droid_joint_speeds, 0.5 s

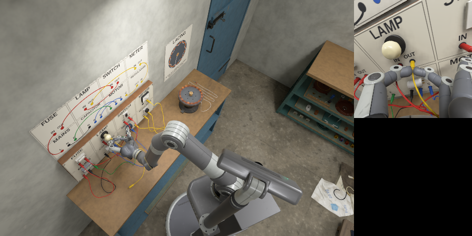R joints -43 47 4 121 36 -83 133, 579 469 1090, 81 56 -16, 46 -78 -41, 0, tips 0 -14 158, 30 119 162, 0 10 161, -30 125 157. Torso joints 886. Base. Camera -119 443 2381, 47 -26 -85, -38 -92 7

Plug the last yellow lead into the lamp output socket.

[0.01, 0.02, -0.01, -0.06, -0.03, 0.06, -0.03, 1.00, 0.000, 0.025, -0.019, 0.000, -0.024, 0.022, 0.000, -0.044, -0.035, 0.000, -0.020, 0.016, 0.000, 0.000, 0.000, 0.000]
